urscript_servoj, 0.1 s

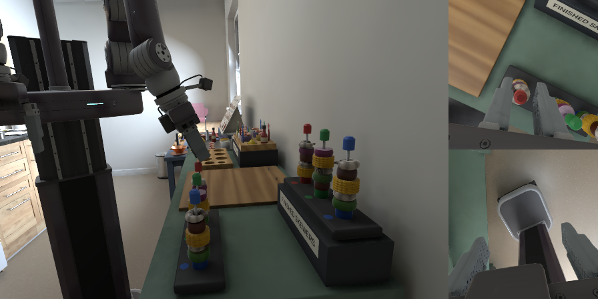R joints -17 8 32 124 0 16 32, 309 -115 231, 0 0 -100, -26 -97 0, 94. L joints -6 36 19 107 -60 27 -43, 439 238 185, 9 39 -92, 97 -25 -1, 28. Torso joints 885. Base. Camera 921 -23 317, -81 55 -23, 57 82 -4
servoj([-0.2912, 0.1342, 0.5630, 2.1624, 0.0003, 0.2807, 0.5516]) # right
rq_move(0) # right
servoj([-0.1059, 0.6334, 0.3340, 1.8673, -1.0456, 0.4774, -0.7418]) # left
rq_move(179) # left
set_torso([0.885])
set_base([0.000, 0.000, 0.0000])

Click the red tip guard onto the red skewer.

servoj([-0.2904, 0.1367, 0.5637, 2.1604, 0.0008, 0.2799, 0.5505]) # right
servoj([-0.1113, 0.6406, 0.3388, 1.8601, -1.0496, 0.4762, -0.7317]) # left
set_base([0.000, 0.000, -0.0001])
